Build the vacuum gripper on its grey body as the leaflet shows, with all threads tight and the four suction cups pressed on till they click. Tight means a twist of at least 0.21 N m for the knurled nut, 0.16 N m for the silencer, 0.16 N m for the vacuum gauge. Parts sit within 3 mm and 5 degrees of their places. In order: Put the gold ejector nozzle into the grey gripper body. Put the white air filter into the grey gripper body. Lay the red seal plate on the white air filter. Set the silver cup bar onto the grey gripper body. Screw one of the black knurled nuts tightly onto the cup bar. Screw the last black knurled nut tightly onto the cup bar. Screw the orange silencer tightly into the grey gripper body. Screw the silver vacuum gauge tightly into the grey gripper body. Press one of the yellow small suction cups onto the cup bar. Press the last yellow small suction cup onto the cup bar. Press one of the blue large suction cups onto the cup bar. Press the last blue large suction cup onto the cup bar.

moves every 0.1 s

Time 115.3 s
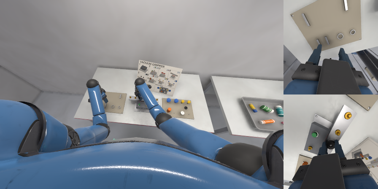C560 R494701355500600500457500590027e529639284 L413694347500600500581500441059e437652272 E506559

R499499500500553500500
R499499500500553500500
R499499500500553500500
R499499500500553500500
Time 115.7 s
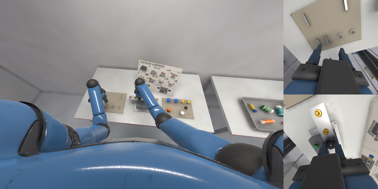C560 R494701355500600500525500597027e529639284 L413694347500600500581500441059e437652272 E506559

R499499501500553500500
R499499501500554500500
R500499501500554500500
R500499501500554500500
